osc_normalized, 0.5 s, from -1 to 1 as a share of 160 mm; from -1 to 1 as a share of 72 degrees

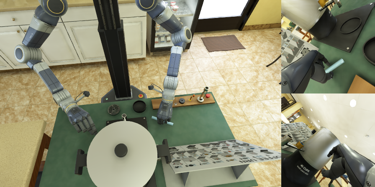R 568 -81 186, 68 41 -61, 39 50 77, 30, tips 15 15 124, 15 78 125, 7 44 74, -10 40 66, -21 39 59. L 461 260 18, 4 9 -100, -89 45 0, 12, tips 15 -29 124, 15 -67 125, 6 -44 73, -10 -40 65, -21 -39 59. Base. Camera 830 113 807, -59 4 -81, 10 100 -2

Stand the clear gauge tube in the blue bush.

[0.000, 0.000, 0.000, 0.000, 0.000, 0.000, 0.37, 0.000, 0.000, 0.000, 0.000, 0.000, 0.000, 0.000, 0.000, 0.000, 0.000, 0.000, 0.000, 0.000, 0.000, 0.000, 0.104, 0.211, 0.002, -0.254, 0.127, 0.002, 0.66, 0.000, 0.000, 0.000, 0.000, 0.000, 0.000, 0.000, 0.000, 0.000, 0.000, 0.000, 0.000, 0.000, 0.000, 0.000, 0.000, 0.000, 0.000]
